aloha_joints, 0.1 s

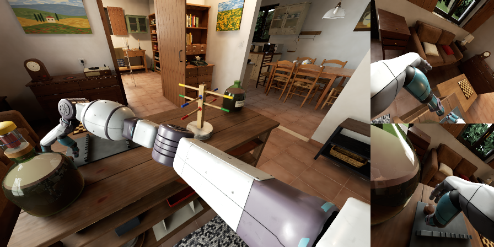R joints 107 -4 -63 48 80 -66 -35, 884 264 59, 0 1 -100, 21 98 1, 52, tips 21 22 153, 33 95 155, 9 94 154. L joints 56 53 24 127 43 -105 112, 649 532 358, 78 -36 -51, -23 -92 31, 119, tips 21 14 152, 30 -130 154, 6 -130 154. Torso joints 334. Base. Camera 244 -39 524, 75 -37 -55, -44 -90 0
[0.972, 0.929, 0.424, 2.224, 0.757, -1.826, 1.950, 1.00, 0.021, 0.014, 0.152, 0.030, -0.130, 0.154, 0.006, -0.130, 0.154, 1.865, -0.068, -1.103, 0.831, 1.393, -1.160, -0.617, 0.44, 0.021, 0.022, 0.153, 0.033, 0.095, 0.155, 0.009, 0.094, 0.154, 0.334, 0.000, 0.000, 0.000]

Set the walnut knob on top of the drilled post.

[0.971, 0.929, 0.425, 2.224, 0.757, -1.826, 1.950, 1.00, 0.021, 0.013, 0.152, 0.030, -0.130, 0.154, 0.006, -0.130, 0.154, 1.869, -0.057, -1.167, 0.827, 1.450, -1.113, -0.625, 0.44, 0.021, 0.022, 0.153, 0.033, 0.095, 0.155, 0.009, 0.094, 0.154, 0.334, 0.000, 0.000, 0.000]
